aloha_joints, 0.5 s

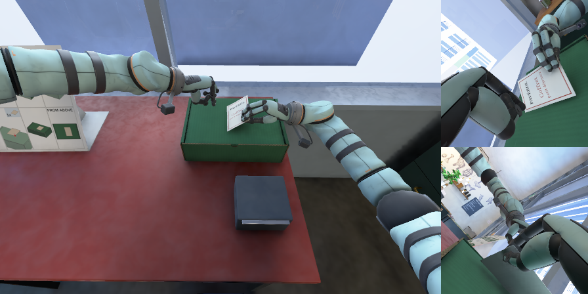R joints 55 34 -27 64 -61 81 64, 586 -71 924, 7 86 -50, -6 51 86, 0, tips 12 36 104, 16 44 104, 3 44 104. L joints 107 52 -102 84 -31 16 124, 628 22 947, 18 -34 -93, -45 81 -38, 0, tips 18 -37 68, 15 -40 105, 5 -37 62. Torso joints 184. Base. Head 0 39. Camera 184 0 1296, 63 0 -77, 0 -100 0
[1.869, 0.902, -1.783, 1.472, -0.533, 0.288, 2.166, 0.00, 0.018, -0.037, 0.068, 0.015, -0.040, 0.105, 0.005, -0.037, 0.062, 0.962, 0.594, -0.464, 1.117, -1.070, 1.407, 1.117, 0.00, 0.012, 0.036, 0.104, 0.016, 0.044, 0.104, 0.003, 0.044, 0.104, 0.184, 0.000, 0.000, 0.000, -0.001, 0.681]

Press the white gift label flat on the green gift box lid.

[1.893, 0.882, -1.824, 1.505, -0.523, 0.229, 2.208, 0.00, 0.019, -0.038, 0.068, 0.015, -0.041, 0.105, 0.005, -0.036, 0.063, 0.961, 0.596, -0.463, 1.120, -1.069, 1.408, 1.118, 0.00, 0.013, 0.050, 0.098, 0.017, 0.033, 0.100, 0.004, 0.038, 0.101, 0.184, 0.000, 0.000, 0.000, 0.000, 0.680]
